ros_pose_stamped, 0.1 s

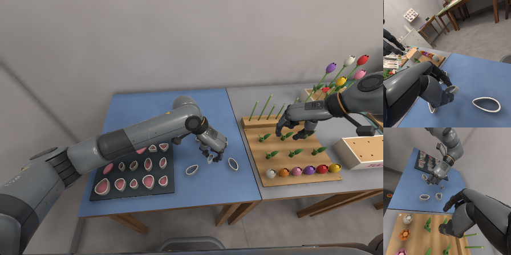R 436 -322 173, -2 1 -100, 45 89 0, 19, tips 16 22 124, 26 71 125, 6 44 75, -13 40 67. L 424 -85 59, 0 0 -100, 37 93 0, 5, tips 16 -30 123, 25 -61 124, 6 -44 67, -13 -41 59. Base. Head -2 52. Camera 125 -3 617, 61 -2 -79, -3 -100 0
right_pose: {position: {x: 0.4360, y: -0.3220, z: 0.1734}, orientation: {x: -0.234, y: -0.972, z: -0.001, w: 0.008}}
right_gripper: {position: 0.0192}
right_thumb: {thumb_x: 0.0162, thumb_y: 0.0216, thumb_z: 0.1238}
right_index: {index_x: 0.0257, index_y: 0.0708, index_z: 0.1253}
right_middle: {middle_x: 0.0056, middle_y: 0.0437, middle_z: 0.0746}
right_ring: {ring_x: -0.0131, ring_y: 0.0402, ring_z: 0.0666}
left_pose: {position: {x: 0.4236, y: -0.0850, z: 0.0595}, orientation: {x: 0.187, y: 0.982, z: 0.002, w: 0.001}}
left_gripper: {position: 0.0052}
left_thumb: {thumb_x: 0.0162, thumb_y: -0.0305, thumb_z: 0.1233}
left_index: {index_x: 0.0247, index_y: -0.0605, index_z: 0.1243}
left_middle: {middle_x: 0.0056, middle_y: -0.0439, middle_z: 0.0668}
left_ring: {ring_x: -0.0133, ring_y: -0.0408, ring_z: 0.0591}
base: {forward: 0.0000, left: 0.0000, turn_left: 0.000}
head: {pan: -0.030, tilt: 0.909}

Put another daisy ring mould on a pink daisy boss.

right_pose: {position: {x: 0.4359, y: -0.3218, z: 0.1735}, orientation: {x: -0.234, y: -0.972, z: 0.000, w: 0.008}}
right_gripper: {position: 0.0193}
right_thumb: {thumb_x: 0.0163, thumb_y: 0.0212, thumb_z: 0.1238}
right_index: {index_x: 0.0252, index_y: 0.0709, index_z: 0.1253}
right_middle: {middle_x: 0.0056, middle_y: 0.0438, middle_z: 0.0739}
right_ring: {ring_x: -0.0132, ring_y: 0.0404, ring_z: 0.0664}
left_pose: {position: {x: 0.4291, y: -0.0648, z: 0.0620}, orientation: {x: 0.108, y: 0.994, z: 0.002, w: 0.001}}
left_gripper: {position: 0.0000}
left_thumb: {thumb_x: 0.0174, thumb_y: -0.0364, thumb_z: 0.1217}
left_index: {index_x: 0.0238, index_y: -0.0552, index_z: 0.1226}
left_middle: {middle_x: 0.0056, middle_y: -0.0439, middle_z: 0.0657}
left_ring: {ring_x: -0.0132, ring_y: -0.0412, ring_z: 0.0586}
head: {pan: -0.033, tilt: 0.908}
